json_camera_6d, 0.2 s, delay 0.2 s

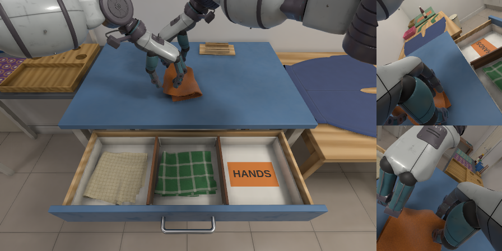R -53 -243 707, 1 63 77, -100 2 0, 24, tips 22 39 152, 30 82 154, 6 84 154. L -72 -148 633, 0 64 76, -99 10 -8, 36, tips 21 -30 153, 30 -87 155, 6 -86 154. Base. Head 0 50. Camera 597, 0 -64 -77
{"right": {"position": [-0.053, -0.243, 0.707], "rotation": [0.018, 0.772, -0.635, -1.000, 0.021, -0.003], "gripper": 0.024, "thumb": [0.022, 0.039, 0.152], "index": [0.030, 0.082, 0.154], "middle": [0.006, 0.084, 0.154]}, "left": {"position": [-0.072, -0.148, 0.633], "rotation": [0.126, 0.758, -0.640, -0.992, 0.099, -0.078], "gripper": 0.036, "thumb": [0.021, -0.030, 0.153], "index": [0.030, -0.087, 0.155], "middle": [0.006, -0.086, 0.154]}, "base": [0.000, 0.000, 0.000], "head": [-0.001, 0.874]}

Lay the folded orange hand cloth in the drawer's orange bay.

{"right": {"position": [-0.052, -0.247, 0.707], "rotation": [0.017, 0.770, -0.637, -1.000, 0.019, -0.004], "gripper": 0.027, "thumb": [0.022, 0.035, 0.153], "index": [0.030, 0.083, 0.154], "middle": [0.006, 0.084, 0.155]}, "left": {"position": [-0.074, -0.149, 0.631], "rotation": [0.137, 0.757, -0.639, -0.991, 0.108, -0.085], "gripper": 0.036, "thumb": [0.022, -0.030, 0.153], "index": [0.030, -0.086, 0.155], "middle": [0.006, -0.087, 0.154]}, "base": [0.000, 0.000, 0.000], "head": [-0.001, 0.873]}
